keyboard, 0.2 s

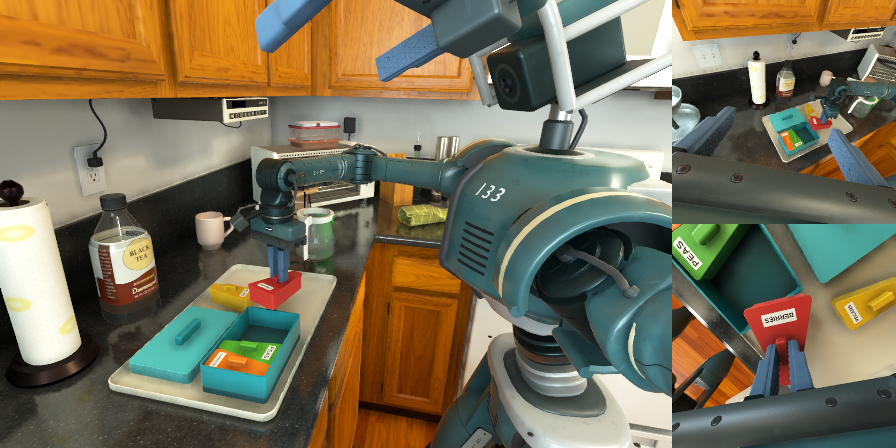R -109 361 701, 0 100 0, -82 0 58, 12. L 3 -30 300, -67 42 61, 71 11 70, 110. Base. Camera 1398, 1 33 94, 100 -2 0

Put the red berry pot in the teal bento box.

R> a4 f1 s19 e14 x4
